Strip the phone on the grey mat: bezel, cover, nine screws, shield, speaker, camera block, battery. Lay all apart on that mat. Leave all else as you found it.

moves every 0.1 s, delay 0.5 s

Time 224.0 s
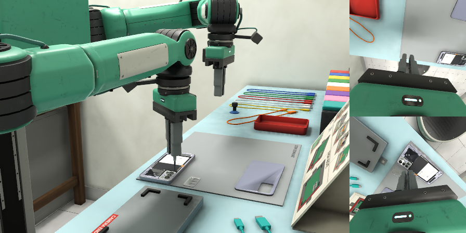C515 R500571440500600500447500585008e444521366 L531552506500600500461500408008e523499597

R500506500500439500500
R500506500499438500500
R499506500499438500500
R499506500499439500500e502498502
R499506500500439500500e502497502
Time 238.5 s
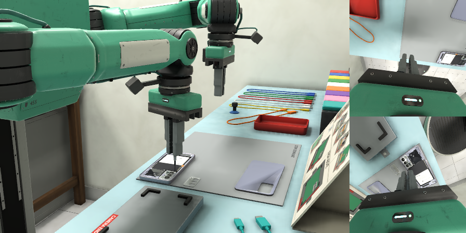C515 R500571440500600500423500563008e445513366 L531552506500600500461500408008e523498598

R499506501499438501500
R499506501499439501500e502500501
R499506501500439501500e502499501
R498506501500438500500
R498506501500438500500
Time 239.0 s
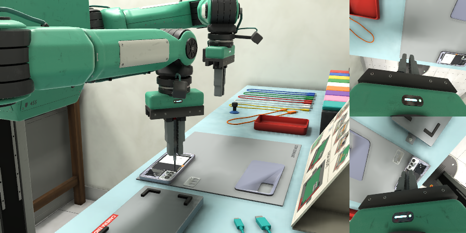C515 R500571440501600500404501471008e444512366 L531552506500600500461500408008e523498598

R498506501500439501500
R498506501500443501500
R498506500500462501500
R498506500
hold
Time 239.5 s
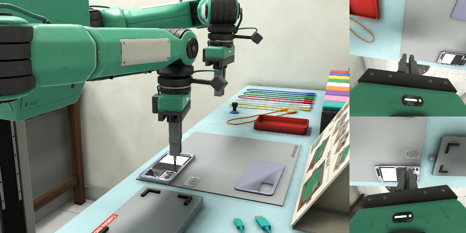C515 R500571440501600500492500400008e445511366 L531552506500600500461500408008e523498598

hold
R498500500
R498495501500503500500
R499494500500523500500e501495501
R499495500500545500500e502496502
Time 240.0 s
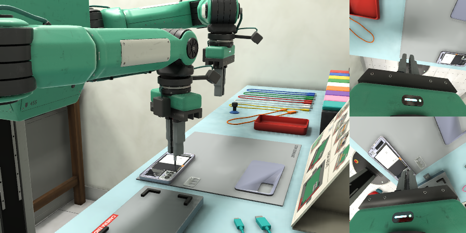C515 R500571441500600500563500423008e445512366 L531552506500600500461500408008e523498598

R499498500500556500500e500499499
R499499499501558500500 Le501502499
R499498499501559500500e499499499
R499499499500559500500
R499497500500559500500
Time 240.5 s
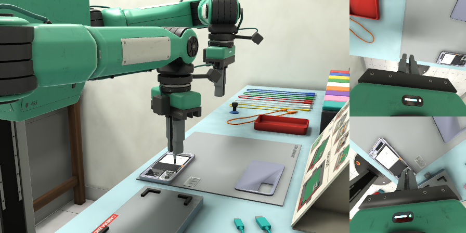C515 R500569441500600500553500415008e445511366 L531552506499600500461500408008e523498598

R498499500500559500500
R498498500500559500500
R498498500500559500500e500498500 Le500501499
R499499500500559499500
R499499500500559499500
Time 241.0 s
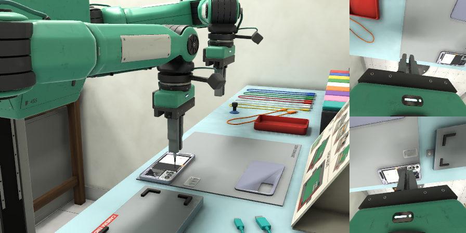C515 R500568440500600500454500411008e445510366 L531552506499600500461500408008e523498598

R498499500501559500500
R498499501501559500500e500499500
R499499501500559500500
R499499501500555500500
R499500500500535500500
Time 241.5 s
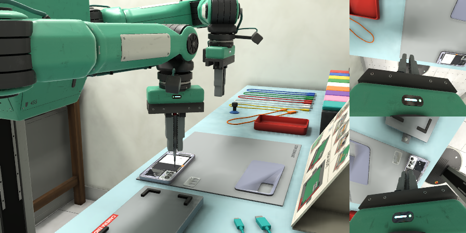C515 R500568440500600499400500496008e445510366 L531552506499600500461500408008e523498598

R499499499500514500500
R499499500
hold
hold
hold
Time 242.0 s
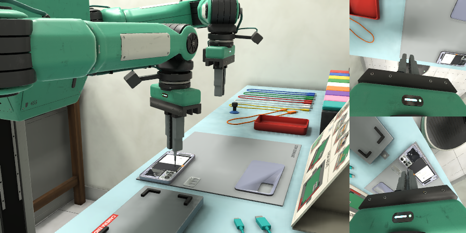C515 R500568441500600500446500584008e445509366 L531552506499600500461500408008e523498598

hold
R499502500
R499505500
R499506499
R499505499
R498505500
R498505500500496500500
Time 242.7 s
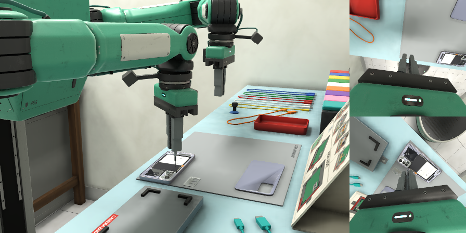C515 R500568441500600500457500590008e445510366 L531552506499600500461500408008e523498598

R498505499500476500500
R498505499500454500500e500502500
R499505499500442501500e501500502
R499504500499439501500e501500500
R499504500499438500500e501503500
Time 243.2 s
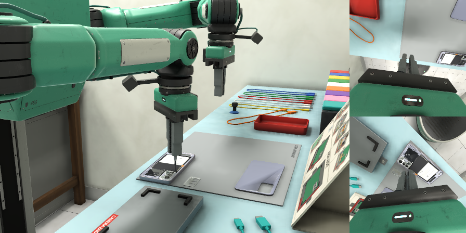C515 R500571440500600500457500590008e445511366 L531552506499600500461500408008e523498598

R499503500500438500500e500502501
R499503500500438501500
R499503500499439501500
R499503500499439500500
R499503500500438500500e501500501
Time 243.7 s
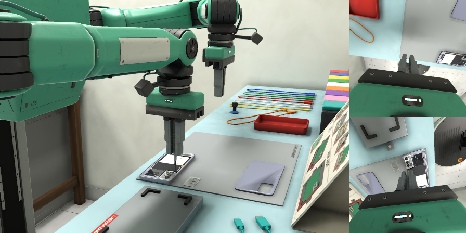C515 R500570440500600500407500536008e445510366 L531553506499600500461500408008e523498598

R499503500500438500500
R499503500500440500500
R499500500499449500500
R499496501499461500500
R499496501500478500500
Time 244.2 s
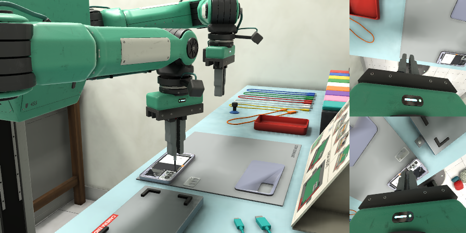C515 R500570440500600500425500434008e445511366 L531552506500600500461500408008e523498598

R499496501500492500500
hold
R499499500
R499500500500504500500
R499499499500523500500
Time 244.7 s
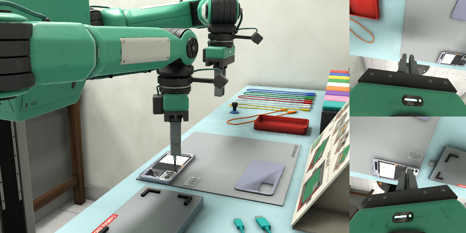C515 R500570440500600500509500400008e445510366 L531553506499600500461500408008e523498598

R499498499500543500500e501498501
R498498500500554500500
R498498500501556500500
R498498500501557500500
R499498499500557500500e501497501
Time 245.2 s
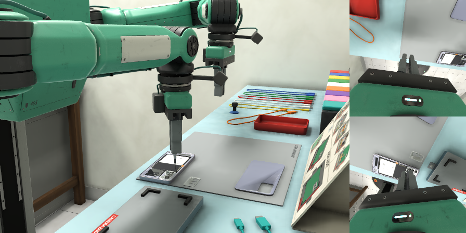C515 R500569441500600500516500401008e445510366 L531552506499600500461500408008e523498598

R499498500500557500500
R499497500500556500500
R498498500500557500500
R498498500500557499500
R498499501500557499500e500498500
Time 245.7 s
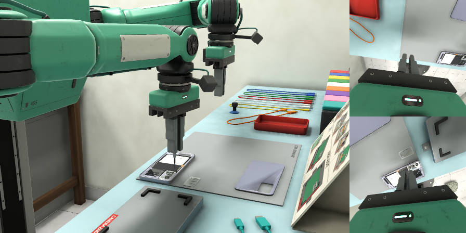C515 R500569440500600500439500420008e445510366 L531552506499600500461500408008e523498598

R499499501500556500500
R499499501500557500500
R499499500500553500500
R499499500500534500500
R499499500500514500500
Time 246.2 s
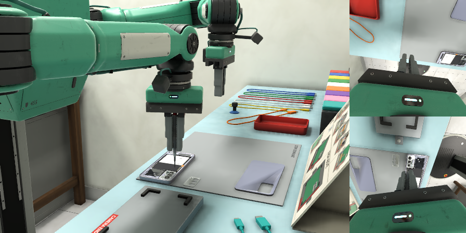C515 R500568440500600500402500520008e445509366 L531552506499600500461500408008e523498598

hold
hold
hold
hold
hold
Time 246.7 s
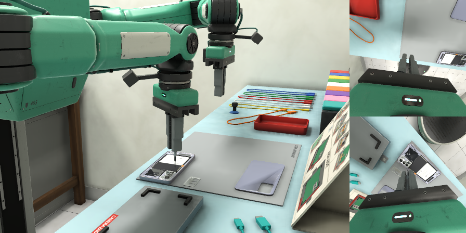C515 R500568440499600500454500589008e445508366 L531552506499600500461500408008e523498598

R500499504500520500500
R502498509500540500500e507498505
R505497515500549499500e512495510
R508496521500549499500e517496515
R509497526500550500500e521498519
R511496529501550500500
R511499530501550500500
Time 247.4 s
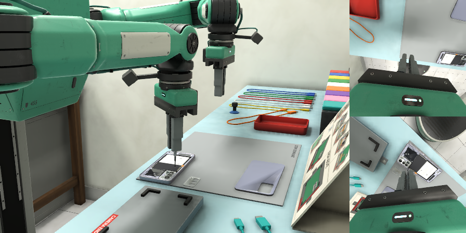C515 R500568441499600500466500594008e445508367 L531552506499600500461500408008e523498598

R511501530500550500500
R510502527500550500500
R509502524500550499500
R506502518500550499500
R504501511500546500500e508498511
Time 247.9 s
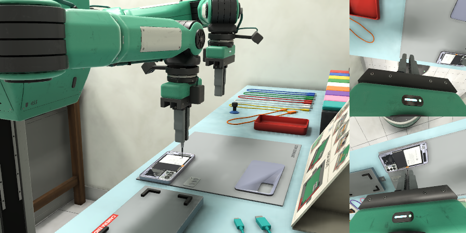C515 R504567452500600500551500586008e454506375 L531552506500600500461500408008e523498598

R501500505501530500500
hold
hold
R499500499500500500500
hold
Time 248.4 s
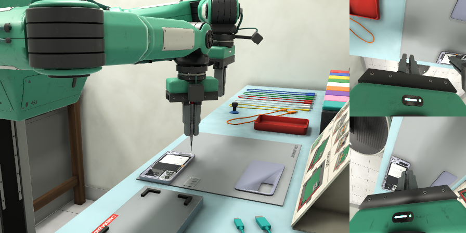C515 R510568465500600500599500514008e463507385 L531552506499600500461500408008e523498598

hold
hold
Re500508499
Re501521500
Re500531500 Le501502499
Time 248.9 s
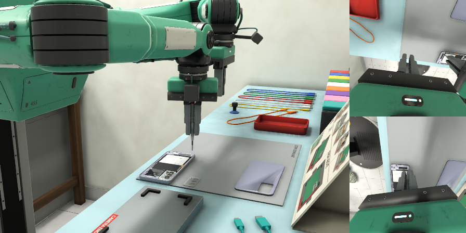C515 R510568467500600500599500487008e464506387 L531552506499600500461500408008e523498598

Re500534501
Re500534503
Re500524503
hold
hold
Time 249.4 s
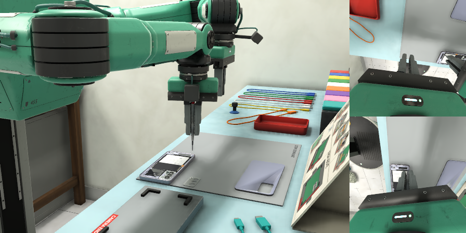C515 R510568467500600500599500487008e464509386 L531552506499600500461500408008e523498598

hold
hold
R498502500
R497504501
R497505501
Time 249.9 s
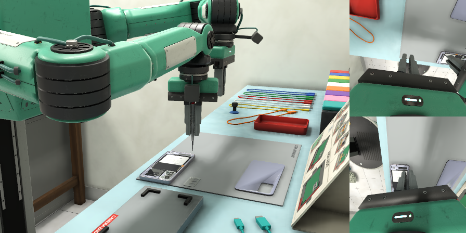C515 R510568467500600500599500487008e464522387 L531552506499600500461500408008e523499598

R498506500
R498511499
R497516498
R497517498
R498517498500496501500
R498517498499476502500
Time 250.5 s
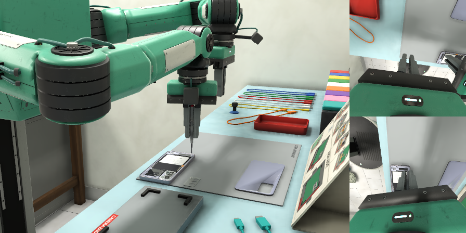C515 R510570467500600500599500487008e464523387 L531552506499600500461500408008e523499598

R498517498499454502500
R497517498499442501500
R497517498499439501500
R498517498499438501500
R498517498499438501500
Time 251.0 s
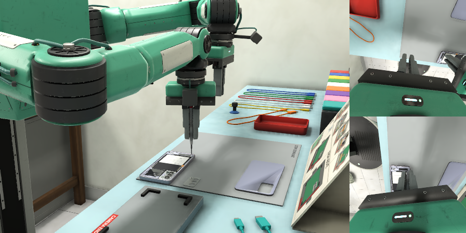C515 R510571467502600501600498492008e463524387 L530552506500600500461500408008e523499598

R498517498500438501500
R498517498500438501500
R498515499500439501500
R498513499499439501500
R498511499499438501500
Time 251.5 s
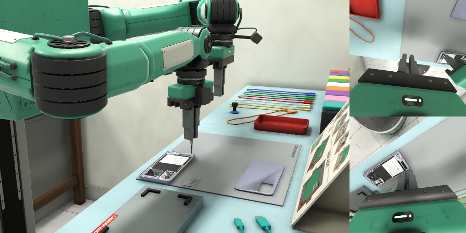C515 R510571467501600500558500581008e464521386 L530552506500600500461500408008e523499597

R498509500500438501500
R498507500500438501500
R498506500500438501500
R498506500500438501500
R498506500500439501500
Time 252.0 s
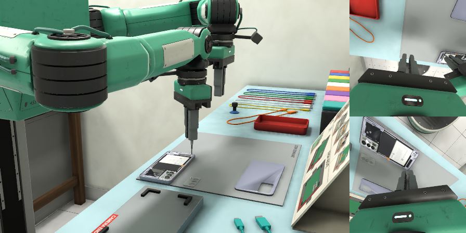C515 R510571466500600499456501590008e464519386 L531552506500600500461500408008e523499597

R498506500500439501500
R498506500500439501500
R498506500500438501500
R498506500499438501500
R498506500499438501500
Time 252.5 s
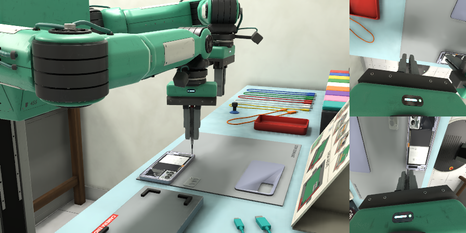C515 R510571466501600499400501502008e464517386 L531552506499600500461500408008e523499598

R498506500499439501500
R498506500499439501500
R498506500499439501500
R498506500499438501500
R498506499500442501500
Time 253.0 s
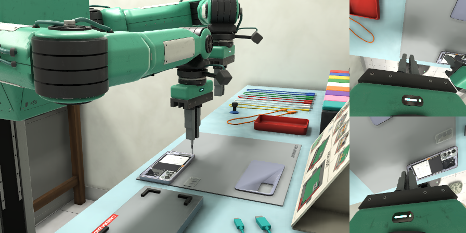C515 R510571466501600500452501412008e464516386 L531552506500600500461500408008e523499598

R498506499500463500500
R498506499500485500500
hold
hold
R498500499
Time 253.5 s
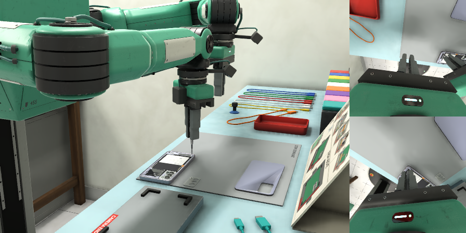C515 R510571467500600500555500417008e464515386 L531552506500600500461500408008e523499598

R499495499499504500500
R499494499500524500500
R499495500500546500500e501495501
R498497500500558500500
R499498499500560500500
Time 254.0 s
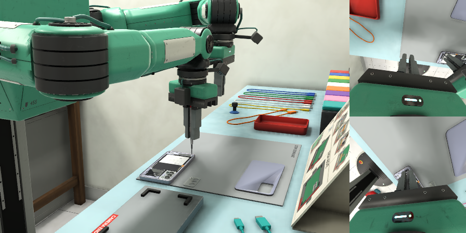C515 R510571467500600501572500431008e464515386 L531552506499600500461500408008e523499598

R499498499501560500500
R499498499501560500500
R499498499500561500500
R499499499500561500500
R498499500500560500500
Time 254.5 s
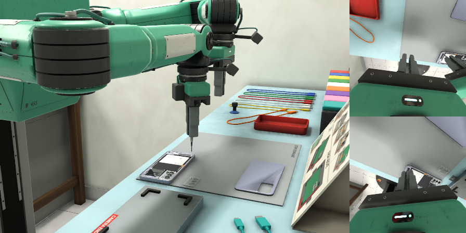C515 R510569467500600500515500401008e464513386 L531552506500600500461500408008e523499598

R498498499501560500500
R498498500500561500500
R498499500500561500500
R498500500500560500500
R499500499500560499500
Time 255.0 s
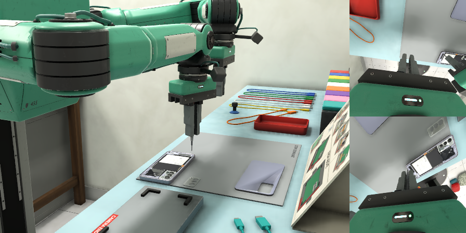C515 R510569466500600500427500432008e464513386 L531552506499600500461500408008e523499598

R499499500500561500500
R498499500500561500500
R498499501500561500500
R498500500500560500500
R499500500500560500500e500499500
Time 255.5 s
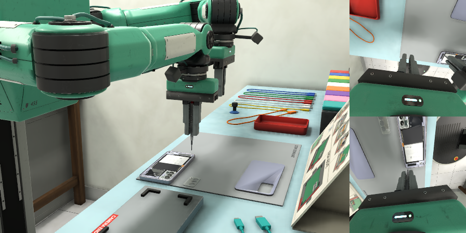C515 R510568466500600500410500543008e464514386 L531552506499600500461500408008e523499598

R499499500500561500500
R499499501500561500500
R499500501500561500500
R500499500500561500500
R499499500500561500500
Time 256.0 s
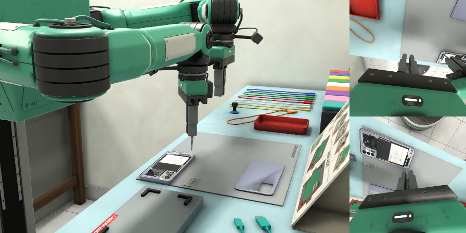C515 R510568467500600500485500599008e464515386 L531552506499600500461500408008e523499598

R499499500500560500500
R499499500500556500500
R500499500500536500500
R499499499500515500500
R499499499
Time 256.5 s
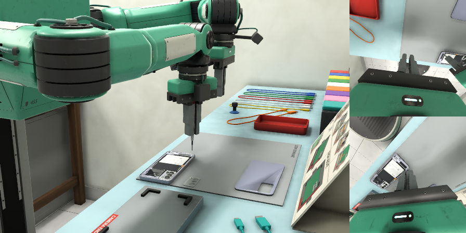C515 R510568467500600500581500559008e464515387 L531552506499600500461500408008e523498598

hold
R499499500
hold
hold
R499502500
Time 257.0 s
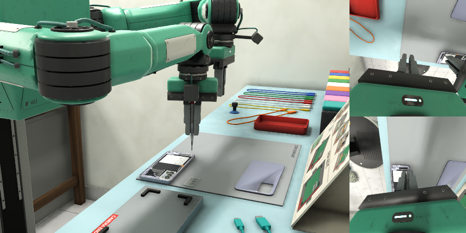C515 R510568467500600500599500487008e464516387 L531552506499600500461500408008e523498598

R499505500
R499506500
R499505499
R499505499
R498505499500496500500
R498506499500476500500
R498506499500454500500
R498506499500442500500
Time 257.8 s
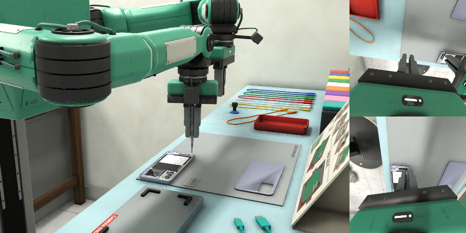C515 R510570467500600500599500487008e464517387 L531552506499600500461500408008e523498598

R498506499500439500500
R498506498500439500500e500499500
R499506499500439500500e499497498
R499506499500438500500
R499506499500438499500
